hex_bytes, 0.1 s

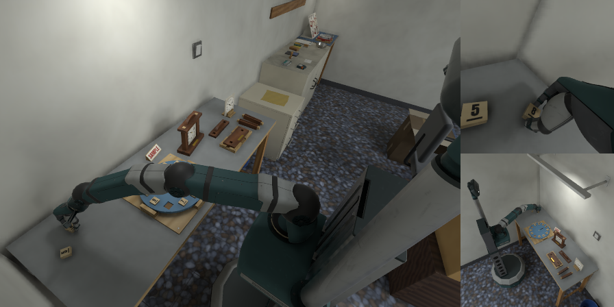R -541 828 425, -5 99 -14, -95 0 30, 15, tips 15 25 125, 15 67 126, 6 43 74. Base. Camera 847, 6 68 73, 100 -9 0

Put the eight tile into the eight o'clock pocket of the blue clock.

800800800800800800FFE7F980D7FA8007F27F9800800800800800800
